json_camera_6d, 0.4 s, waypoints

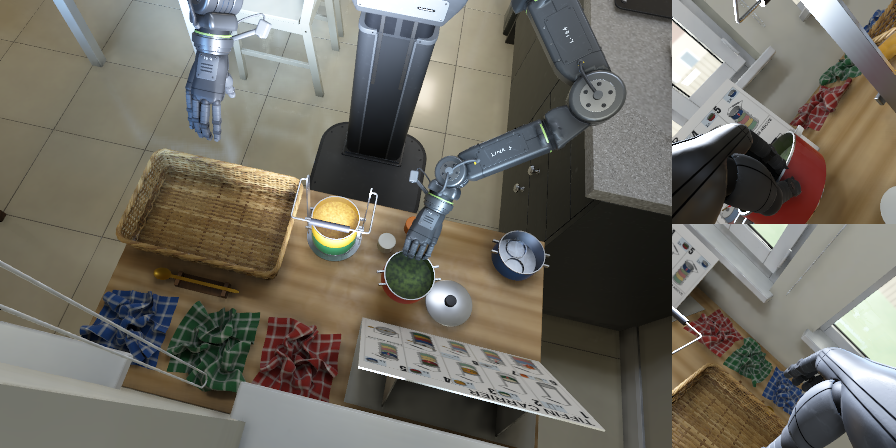R -206 -200 824, -4 42 91, -22 88 -42, 81, tips 13 -10 103, 18 89 104, 3 90 105, -11 90 102, -24 88 86. L 169 61 1038, -15 68 72, 48 -59 65, 0, tips 16 -37 103, 16 -48 104, 4 -42 105, -10 -43 101, -22 -46 91. Base. Camera 1069, 4 -42 -91
{"right": {"position": [-0.206, -0.200, 0.824], "rotation": [0.975, 0.217, -0.054, -0.220, 0.882, -0.416], "gripper": 0.081, "thumb": [0.013, -0.010, 0.103], "index": [0.018, 0.089, 0.104], "middle": [0.003, 0.090, 0.105], "ring": [-0.011, 0.090, 0.102], "little": [-0.024, 0.088, 0.086]}, "left": {"position": [0.169, 0.061, 1.038], "rotation": [-0.867, -0.437, 0.240, 0.477, -0.587, 0.654], "gripper": 0.000, "thumb": [0.016, -0.037, 0.103], "index": [0.016, -0.048, 0.104], "middle": [0.004, -0.042, 0.105], "ring": [-0.010, -0.043, 0.101], "little": [-0.022, -0.046, 0.091]}, "base": [0.000, 0.000, 0.000]}

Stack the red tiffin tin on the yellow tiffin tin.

{"right": {"position": [-0.206, -0.201, 0.824], "rotation": [0.975, 0.218, -0.053, -0.220, 0.882, -0.416], "gripper": 0.081, "thumb": [0.013, -0.010, 0.103], "index": [0.018, 0.089, 0.104], "middle": [0.003, 0.090, 0.105], "ring": [-0.011, 0.090, 0.102], "little": [-0.024, 0.088, 0.086]}, "left": {"position": [0.172, 0.052, 1.026], "rotation": [-0.856, -0.449, 0.256, 0.495, -0.568, 0.657], "gripper": 0.000, "thumb": [0.012, -0.068, 0.083], "index": [0.016, -0.027, 0.092], "middle": [0.004, -0.029, 0.097], "ring": [-0.010, -0.041, 0.100], "little": [-0.023, -0.046, 0.091]}, "base": [0.000, 0.000, 0.000]}
